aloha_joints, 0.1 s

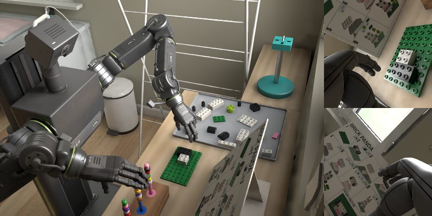R joints 147 78 -111 115 101 -61 17, 470 -280 286, 31 14 -94, 85 40 34, 81, tips 13 -10 103, 18 89 104, 3 90 105, -11 90 102, -24 88 86. L joints 128 53 -124 132 69 -51 54, 457 136 72, 8 7 -99, -86 52 -3, 67, tips 12 0 104, 20 -79 105, 6 -79 105, -8 -34 55, -18 -34 49. Torso joints 506. Base. Camera 771 -652 854, -36 70 -61, 91 40 -8
[2.237, 0.919, -2.168, 2.296, 1.211, -0.885, 0.948, 0.83, 0.012, 0.000, 0.104, 0.020, -0.079, 0.105, 0.006, -0.079, 0.105, -0.008, -0.034, 0.055, -0.018, -0.034, 0.049, 2.571, 1.357, -1.935, 2.006, 1.766, -1.073, 0.293, 1.00, 0.013, -0.010, 0.103, 0.018, 0.089, 0.104, 0.003, 0.090, 0.105, -0.011, 0.090, 0.102, -0.024, 0.088, 0.086, 0.506, 0.000, 0.000, 0.000]

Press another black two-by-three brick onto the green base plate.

[2.240, 1.090, -2.181, 2.260, 1.448, -0.788, 0.463, 0.83, 0.013, 0.001, 0.104, 0.020, -0.080, 0.105, 0.006, -0.079, 0.105, -0.008, -0.034, 0.055, -0.018, -0.033, 0.050, 2.572, 1.356, -1.935, 2.006, 1.765, -1.074, 0.293, 1.00, 0.013, -0.010, 0.103, 0.018, 0.089, 0.104, 0.003, 0.090, 0.105, -0.011, 0.090, 0.102, -0.024, 0.088, 0.086, 0.506, 0.000, 0.000, 0.000]
